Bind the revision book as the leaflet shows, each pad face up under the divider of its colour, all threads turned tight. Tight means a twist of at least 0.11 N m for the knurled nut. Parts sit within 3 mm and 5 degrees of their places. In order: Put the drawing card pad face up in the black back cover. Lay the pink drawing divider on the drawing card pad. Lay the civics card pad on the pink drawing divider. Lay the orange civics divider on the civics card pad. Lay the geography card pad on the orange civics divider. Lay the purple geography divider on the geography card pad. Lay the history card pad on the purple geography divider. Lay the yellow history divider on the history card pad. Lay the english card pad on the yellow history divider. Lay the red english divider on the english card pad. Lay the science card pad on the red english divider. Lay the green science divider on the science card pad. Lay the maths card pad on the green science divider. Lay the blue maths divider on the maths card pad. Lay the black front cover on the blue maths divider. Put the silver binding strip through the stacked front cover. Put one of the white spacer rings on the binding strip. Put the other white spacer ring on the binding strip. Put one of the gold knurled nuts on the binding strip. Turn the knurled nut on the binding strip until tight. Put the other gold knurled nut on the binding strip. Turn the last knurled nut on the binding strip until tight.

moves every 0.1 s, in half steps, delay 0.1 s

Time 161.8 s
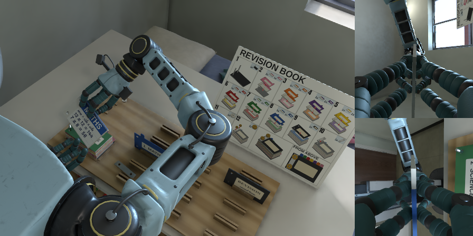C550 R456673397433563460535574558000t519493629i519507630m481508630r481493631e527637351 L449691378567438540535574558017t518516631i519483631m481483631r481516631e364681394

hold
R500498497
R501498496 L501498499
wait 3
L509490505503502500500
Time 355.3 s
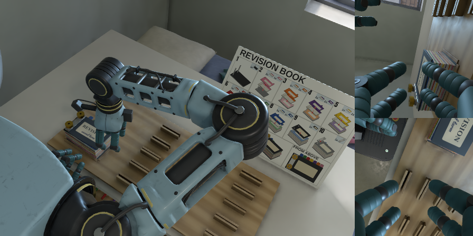C550 R474679377500600500514500599034t519475631i519525631m481525631r481475631e537609337 L447699373552510585510598482017t519517631i519484631m481484631r481516631e359691374

hold
hold
hold
hold
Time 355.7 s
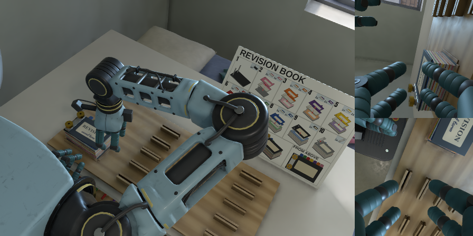C550 R474679377500600500514500599034t519475631i519525631m481525631r481475631e537609337 L447699373552510585510598482017t519517631i519484631m481484631r481516631e359691374

hold
hold
hold
hold
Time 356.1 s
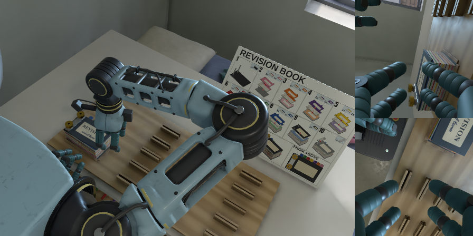C550 R474679377500600500514500599034t519475631i519525631m481525631r481475631e537609337 L447699373552510585510598482017t519517631i519484631m481484631r481516631e359691374

done
